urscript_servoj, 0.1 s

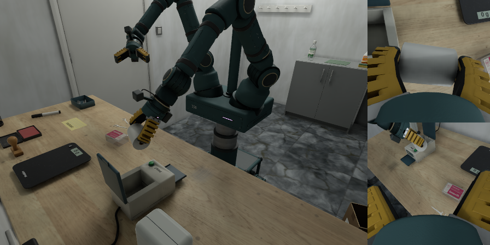R joints 26 -1 5 130 74 48 50, 479 -217 315, 63 68 -36, 73 -68 0, 87. L joints -30 42 -32 98 67 18 106, 680 77 167, 57 -32 -76, -36 -93 13, 65. Torso joints 154. Camera 1019 594 511, -64 -61 -46, -69 73 0
servoj([0.4584, -0.0203, 0.0871, 2.2606, 1.2991, 0.8359, 0.8795]) # right
rq_move(1) # right
servoj([-0.5161, 0.7352, -0.5603, 1.7191, 1.1716, 0.3216, 1.8526]) # left
rq_move(65) # left
set_torso([0.154])

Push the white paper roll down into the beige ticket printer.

servoj([-0.5037, 0.7537, -0.6375, 1.6719, 1.1648, 0.3335, 1.9661]) # left
rq_move(94) # left
